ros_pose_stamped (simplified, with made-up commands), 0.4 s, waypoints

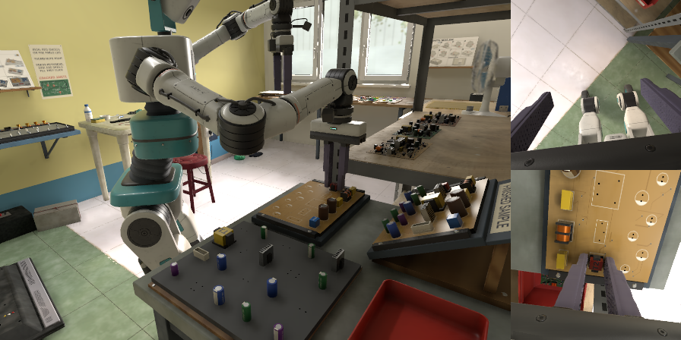R 489 -323 901, -1 0 -100, -67 74 0, 25. L 439 39 1119, 0 0 -100, 0 -100 0, 128. Base. Camera 170 -1041 1217, 14 93 -34, 99 -16 -4
right_pose: {position: {x: 0.4886, y: -0.3230, z: 0.9006}, orientation: {x: 0.358, y: -0.934, z: 0.001, w: 0.003}}
right_gripper: {position: 0.0246}
left_pose: {position: {x: 0.4387, y: 0.0389, z: 1.1187}, orientation: {x: 1.000, y: 0.000, z: 0.001, w: 0.000}}
left_gripper: {position: 0.1280}
base: {forward: 0.0000, left: 0.0000, turn_left: 0.000}

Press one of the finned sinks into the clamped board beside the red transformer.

right_pose: {position: {x: 0.4844, y: -0.3335, z: 0.9369}, orientation: {x: 0.358, y: -0.934, z: 0.001, w: 0.003}}
left_pose: {position: {x: 0.4387, y: 0.0390, z: 1.1186}, orientation: {x: 1.000, y: 0.000, z: 0.001, w: 0.000}}
